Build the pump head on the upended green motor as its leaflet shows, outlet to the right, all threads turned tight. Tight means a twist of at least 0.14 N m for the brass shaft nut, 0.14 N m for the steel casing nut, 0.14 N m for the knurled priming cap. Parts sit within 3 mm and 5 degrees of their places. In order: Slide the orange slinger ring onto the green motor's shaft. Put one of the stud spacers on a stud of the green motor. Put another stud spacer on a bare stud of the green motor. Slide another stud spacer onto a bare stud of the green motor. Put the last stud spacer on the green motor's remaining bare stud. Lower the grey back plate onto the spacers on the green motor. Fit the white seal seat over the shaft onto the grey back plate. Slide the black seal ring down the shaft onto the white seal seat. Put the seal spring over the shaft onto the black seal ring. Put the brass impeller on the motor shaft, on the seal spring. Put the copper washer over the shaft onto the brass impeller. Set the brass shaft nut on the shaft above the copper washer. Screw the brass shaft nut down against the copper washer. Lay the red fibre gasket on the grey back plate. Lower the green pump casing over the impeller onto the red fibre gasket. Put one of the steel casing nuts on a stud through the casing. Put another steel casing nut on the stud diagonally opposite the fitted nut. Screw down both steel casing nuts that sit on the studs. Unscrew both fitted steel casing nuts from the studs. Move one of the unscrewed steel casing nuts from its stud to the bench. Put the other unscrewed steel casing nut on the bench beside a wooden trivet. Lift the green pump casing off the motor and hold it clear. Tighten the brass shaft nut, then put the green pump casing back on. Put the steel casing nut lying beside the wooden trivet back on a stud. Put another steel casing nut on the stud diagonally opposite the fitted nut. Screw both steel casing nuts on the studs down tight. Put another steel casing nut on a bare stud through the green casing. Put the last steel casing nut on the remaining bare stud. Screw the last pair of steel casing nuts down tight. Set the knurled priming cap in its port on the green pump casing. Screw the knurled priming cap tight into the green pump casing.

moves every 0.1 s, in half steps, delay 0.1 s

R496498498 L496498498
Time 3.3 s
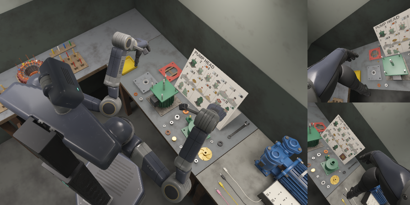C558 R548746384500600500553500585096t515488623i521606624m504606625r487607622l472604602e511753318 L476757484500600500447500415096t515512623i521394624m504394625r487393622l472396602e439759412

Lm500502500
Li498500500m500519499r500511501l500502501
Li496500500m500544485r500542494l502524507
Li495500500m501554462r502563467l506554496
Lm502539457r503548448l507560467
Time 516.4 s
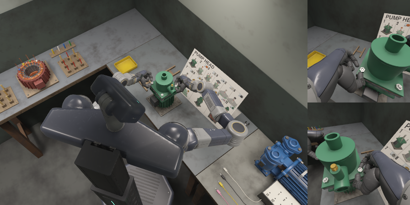C558 R521819476439579498496500600007t518533606i517565609m506543575r490540566l479539559e580769378 L484819485560579487478501402006t518469607i518438608m506457575r490460566l478461560e397819420

R507500535e490502535 L527498492t500500501
R487498523i500498499e492498529 L536500486
R473498498i500501500e500494506 L531502478
R460498497e499492513 L523498503i500504499
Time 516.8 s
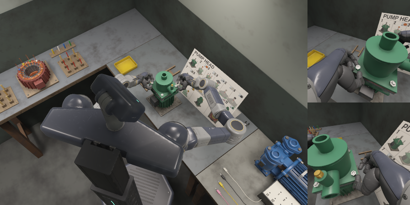C558 R523820480439579497496500600006t516531606i518561607m506543574r490540566l479539559e579769381 L488820482560579487478501402006t517467607i518435608m506457574r490460566l478461560e398820419

R454498503t505500501e495494522 L519498527i500504499
R459500479t508498503e502492501 L500502522i500501500m500499503
R466500456t509497504 L474504505m500499504
R479498466t510494506 L463502507m500499503
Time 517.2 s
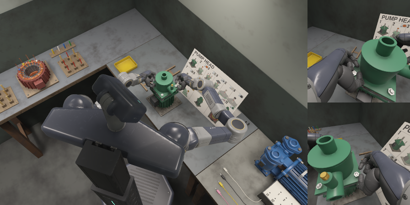C558 R521820480439579499498500600000t510537602i518562608m506543574r490540566l479539559e579768381 L491819485560579487478501403005t517468607i518439608m506457572r490460566l478461560e398818424

R491496485t510491507 L462496515t499499499m500500501
R518500492t503497502 L465498495e491502485
R530502490t498500500i500496499 L482500469t499496497
R525502512t497501499 L509500471t500499499
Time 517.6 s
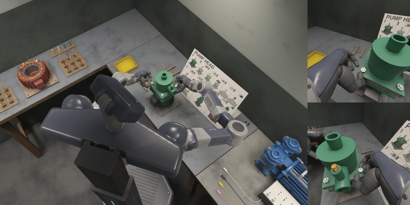C558 R520819476439579498496500600008t520531607i518565609m506543574r490540566l479539559e580769378 L484820485560579487478501402006t518468607i518438608m506456575r490460566l478461560e396819420

R509500536i500494498 L530498490
R487498523i500498499 L535498488
R473498498i500501500e501490509 L540498475
R462498498t503504499i500501500e499490513 L527500502
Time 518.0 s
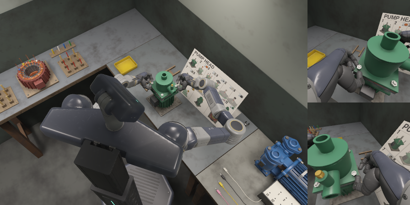C558 R523820480439579497496501600007t515530607i518561607m506543574r490540566l479539559e579769381 L489820481560579487478501402006t517467606i517435609m506457574r490460566l478461560e398820420

R455498505t505502500e495492524 L519498527m500500501
R458500485t508502501e501492503 L499506523
R472502467t509503500e509496473 L475506509
R505502476e507498477 L466504510m500500502
